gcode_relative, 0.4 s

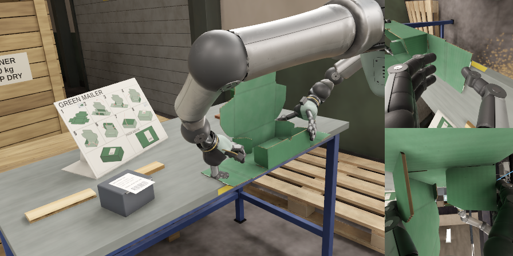R 498 -109 58, -3 88 -47, -100 -3 1, 126, tips 0 -93 133, 23 83 141, 0 85 139, -23 83 141. L 433 287 70, 16 -66 -74, 1 75 -67, 45, tips 0 32 145, 23 -30 146, 0 -31 147, -23 -31 146. Base. Camera -277 969 541, 75 -58 -33, -63 -77 -8

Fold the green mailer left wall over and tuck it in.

T1 G91 G1 X0.0 Y0.0 Z0.0 A0.0 B0.0 C0.0 S125.8
T2 G91 G1 X0.3 Y17.9 Z-15.5 A-2.9 B6.1 C12.6 S45.0
